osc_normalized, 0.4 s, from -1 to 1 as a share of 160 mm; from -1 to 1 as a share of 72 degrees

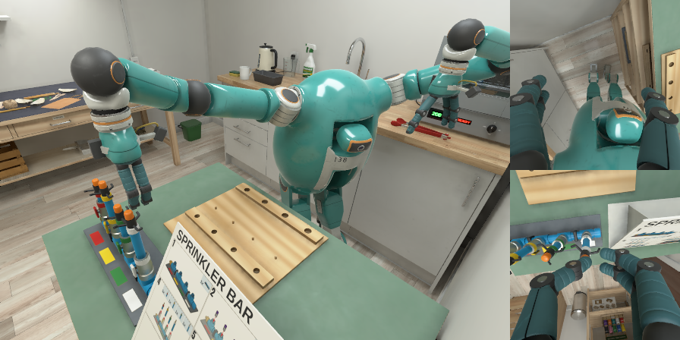R 351 -703 299, 6 2 -100, 95 31 7, 10, tips 0 -13 143, 12 15 144, -12 14 145. L 325 97 330, 0 0 -100, 0 -100 0, 126, tips 0 75 145, 12 -74 147, -12 -74 147. Base. Camera 828 -642 635, -79 31 -53, 36 93 2

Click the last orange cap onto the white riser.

[0.022, -0.028, -0.005, 0.006, -0.001, 0.000, 0.70, 0.000, -0.001, 0.004, 0.000, 0.000, 0.003, 0.000, 0.003, 0.003, 0.000, 0.000, 0.000, 0.000, 0.000, 0.000, -1.00, 0.000, 0.000, 0.000, 0.000, 0.000, 0.000, 0.000, 0.000, 0.000, 0.000, 0.000, 0.000]
